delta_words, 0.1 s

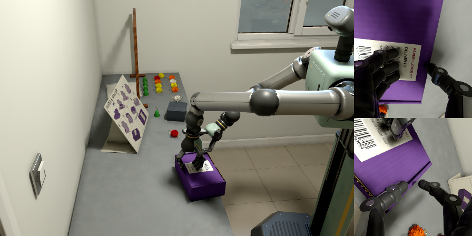R 108 881 1275, -71 61 -34, -70 -67 26, 16, tips 0 -17 144, 23 103 129, 0 16 147, -23 102 129. L 68 886 1150, -5 100 -2, -96 -6 -29, 45, tips 0 32 145, 23 -31 146, 0 -31 146, -23 -29 146. Base. Camera 981, 1 49 87, 100 -1 0

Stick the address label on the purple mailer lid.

R right 2 down 10 tipaway 1 tipright 1 open 18t500482504i500500500m500500499r500500500 L left 4 down 5 near 2 tipleft 1 close 2t500500500i500502500m500501500r500502501
